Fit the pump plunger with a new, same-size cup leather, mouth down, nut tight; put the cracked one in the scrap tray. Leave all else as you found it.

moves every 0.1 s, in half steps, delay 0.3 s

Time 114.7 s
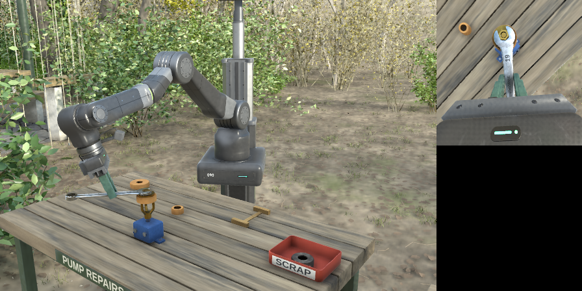C515 R423608525533594508517502402020e462524589

R505496522502522498500
R505498524502524498500
R505498526502524498500
R507498528502524498500
R507498526502522496500
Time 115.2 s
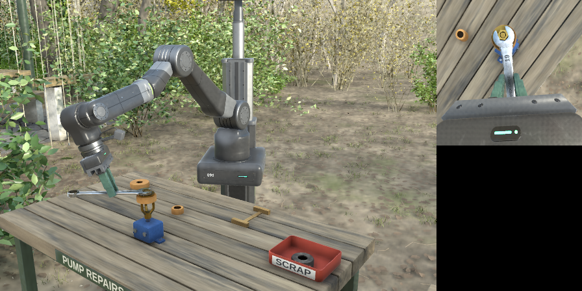C515 R423608528533594501500501400020e462518593

R507498524504518496500
R507498522504514498500
hold
hold
R507498516
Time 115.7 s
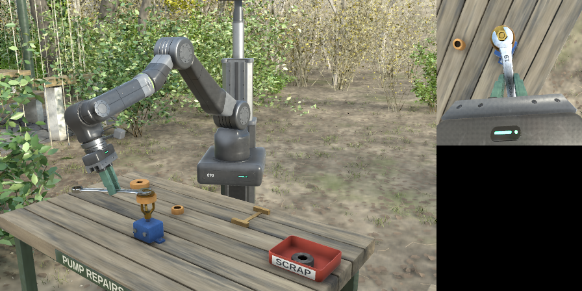C515 R423608532533594494484500401021e462513597

hold
hold
R507498518506506498500
R507498520506510498500
R509498526506514496500
R509498530504520496500
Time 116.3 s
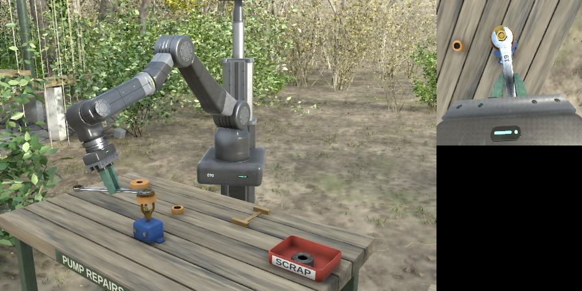C515 R423608532533594493481500402021e462512598

R512498534504524496500
R512498536506524498500
R514498535508522498500
R514500533506522496500
R513500531506518496500
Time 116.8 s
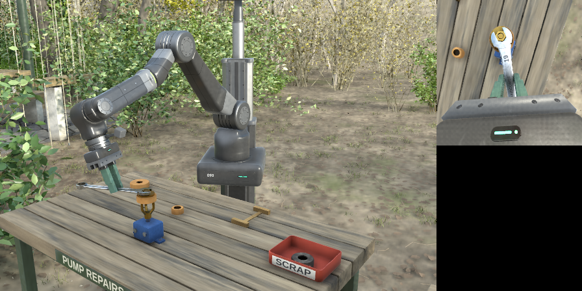C515 R424608535532594487466499406021e463507602

R513500531508512496500
hold
hold
hold
hold
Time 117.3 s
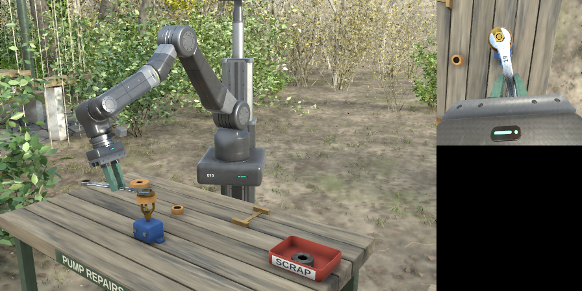C515 R424608537530594483456498410022e464504604

hold
R509500520508494496500
R507500514508488496500
R506500508508484496500
R504500504506484498500
R498502502504490498500
R492502504
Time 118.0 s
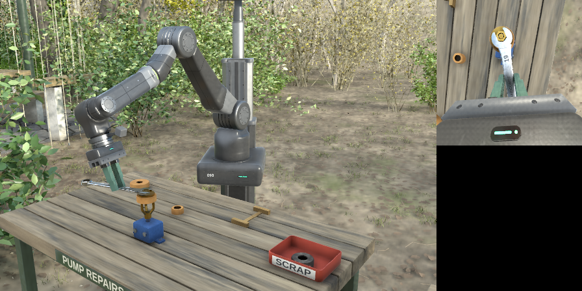C515 R424608537531594486462499408020e463506603

R480500505
R474498505
R476498505
R484498505
R492498504
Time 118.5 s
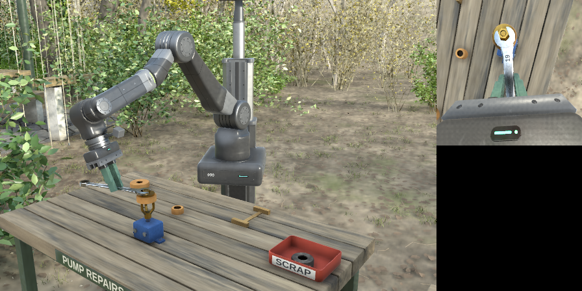C515 R421608537533594490466502406020e461510601

hold
hold
hold
hold
R500494502
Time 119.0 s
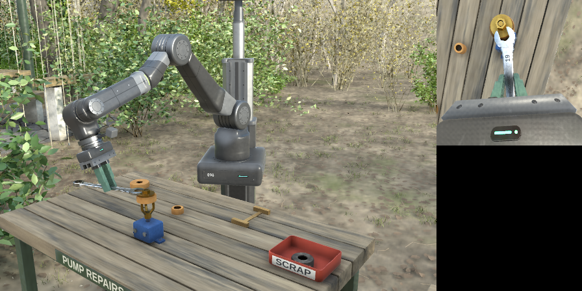C515 R418609537533594490467502406020e459511601

R496488502
R494478502
R496466504500498500500
R516450507500492500500
R543440514500484500500
R581448520498474502500
R611470527498466500500
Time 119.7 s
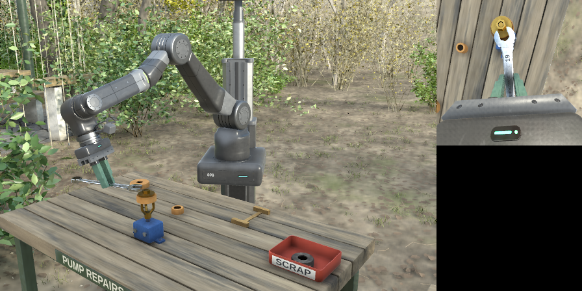C515 R417603538534594491468502405020e460509602

R625492530500462500500
R625508530500460500500
R623518530500460500500
R622526531500462500500
R620532531500462498500
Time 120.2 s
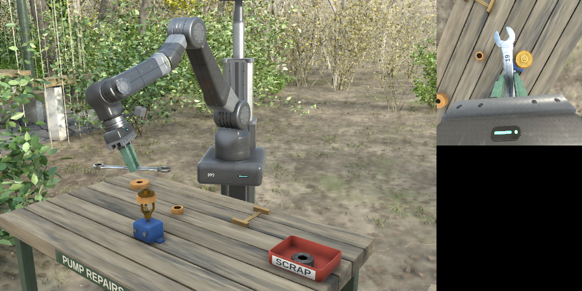C515 R443596544534594500496501400020e477495608

R617534529498462498500
R615540529498462500500
R615544529500462500500
R613548529500464500500
R611550529500464498500
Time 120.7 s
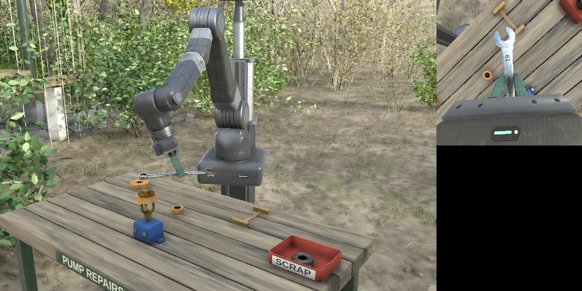C515 R475604552532594511532500405020e493490608

R607554527500464498500
R603558525500466500500
R595562524500468500500
R583560520500472498500
R563558517500480498500
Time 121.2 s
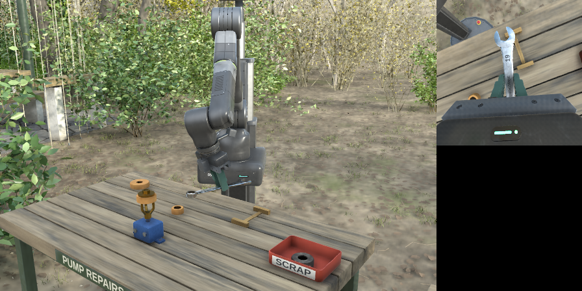C515 R505619559526594522563500422020e509493603

R543552512498486500500
R524540509498490500500
R512530505
R504520504
R500512502
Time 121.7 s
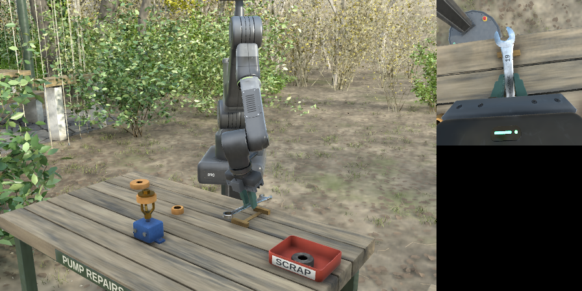C515 R523635563521594526578500437020e520501595

R500506502
R500504502500500500522
hold
hold
hold
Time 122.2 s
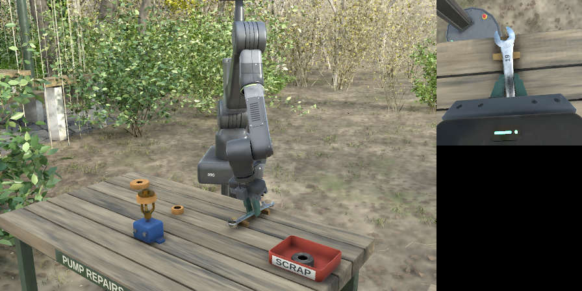C515 R525640563521594526578500438020e521503592

hold
hold
hold
hold
hold
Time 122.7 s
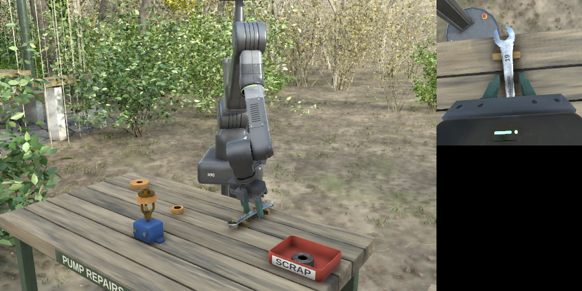C515 R525640563521594526578500438042e521503592

R498498500
R496500500
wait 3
R498492500
R496484498
R492472494
R490458492
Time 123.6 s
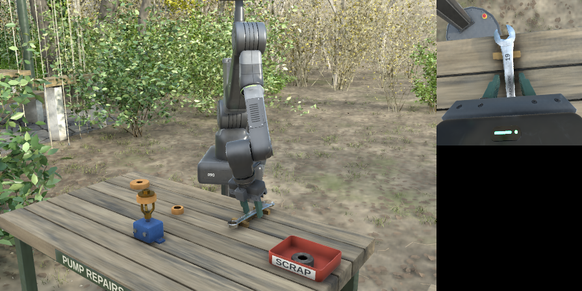C515 R524640563521594527578500438042e521503592

R486436497
R482418503500500498538
R480398511
R479388515
R479390515
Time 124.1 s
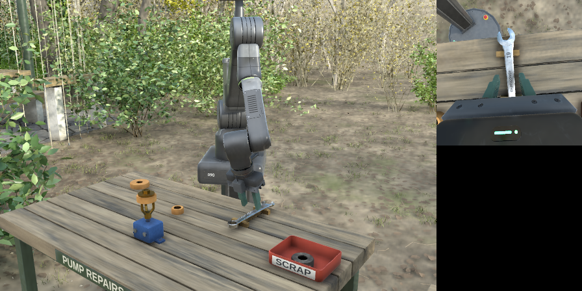C515 R521628562521594526578500438042e517495601

R481402513
R486420511
R490438510
R492460508
R494476504
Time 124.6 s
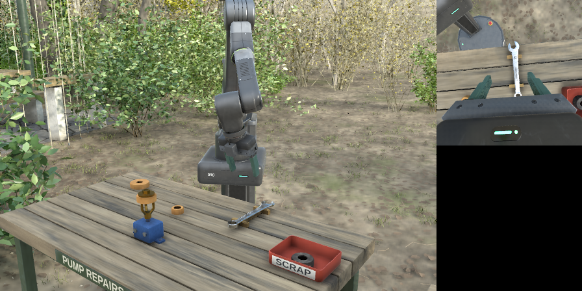C515 R516601565522594526578499438080e513482619

R498488502500500502500
hold
hold
hold
hold
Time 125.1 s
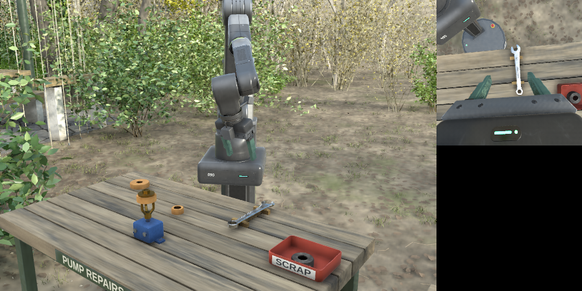C515 R515593566521594526578500438080e513480623

hold
hold
hold
hold
hold
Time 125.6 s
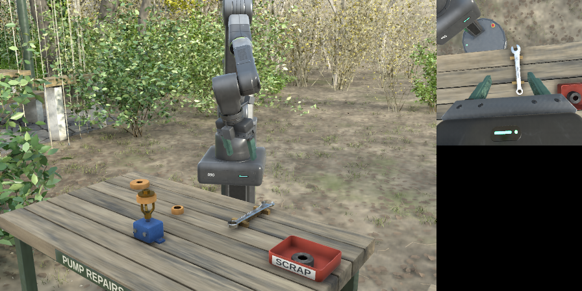C515 R515593566521594526578500438080e513480623

hold
hold
hold
hold
hold
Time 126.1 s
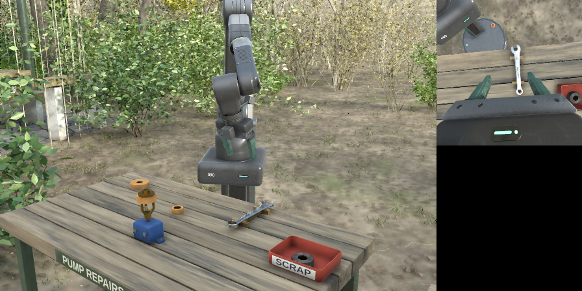C515 R515593566521594526578500438080e513480623

done
